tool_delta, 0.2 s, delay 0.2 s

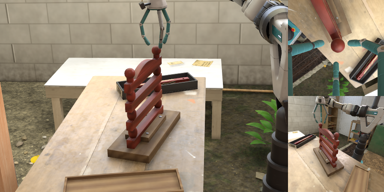R 37 530 1826, 0 100 0, -24 0 97, 64, tips 0 -39 200, 33 19 199, -33 19 199. Base. Camera 1612, -1 39 92, 100 4 0

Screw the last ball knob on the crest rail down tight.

R431452461500500500506t500498500i503501500m497502500 B500500500
